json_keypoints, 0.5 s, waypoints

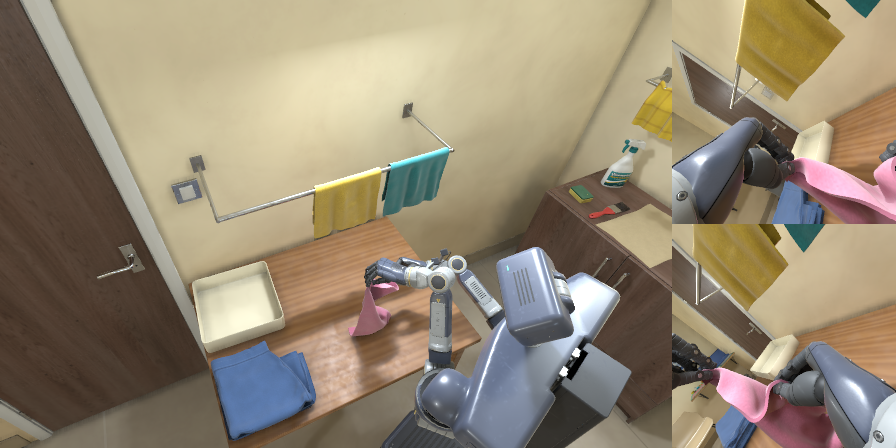R 480 -113 1013, 10 98 -18, 100 -10 0, 0, tips 17 42 125, 21 54 127, 4 50 127, -13 47 121, -28 49 109. L 481 -5 1109, 43 36 -82, -86 -12 -50, 1, tips 16 -37 125, 22 -53 126, 4 -54 126, -12 -47 122, -28 -49 109. Base. Camera 9 609 2159, 50 -48 -72, -69 -72 0
{"right": {"points": [468.6, -230.8, 1033.9, 470.1, -112.3, 1012.6, 490.0, -114.2, 1012.5], "thumb": [17.3, 42.4, 125.1], "index": [21.2, 54.4, 126.8], "middle": [3.9, 50.3, 126.6], "ring": [-12.7, 47.2, 121.3], "little": [-27.8, 48.7, 109.4]}, "left": {"points": [428.7, -49.2, 1207.7, 471.7, -6.7, 1103.5, 489.5, -4.2, 1113.9], "thumb": [15.7, -37.5, 124.6], "index": [21.6, -52.7, 126.4], "middle": [4.4, -53.7, 125.8], "ring": [-12.3, -47.0, 121.5], "little": [-27.9, -48.8, 109.5]}, "base": [0.0, 0.0, 0.000]}

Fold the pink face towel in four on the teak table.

{"right": {"points": [468.4, -230.9, 1034.0, 469.9, -112.4, 1012.7, 489.8, -114.3, 1012.6], "thumb": [20.5, 82.0, 103.0], "index": [19.0, 29.0, 115.2], "middle": [5.1, 37.1, 119.7], "ring": [-12.6, 47.4, 121.2], "little": [-27.7, 48.7, 109.4]}, "left": {"points": [405.9, -3.0, 1220.4, 462.4, 16.2, 1115.8, 478.9, 18.1, 1127.0], "thumb": [20.2, -76.3, 103.5], "index": [18.4, -27.9, 114.1], "middle": [4.3, -42.8, 120.2], "ring": [-12.3, -46.9, 121.5], "little": [-27.8, -48.7, 109.5]}, "base": [0.1, 0.0, 0.000]}
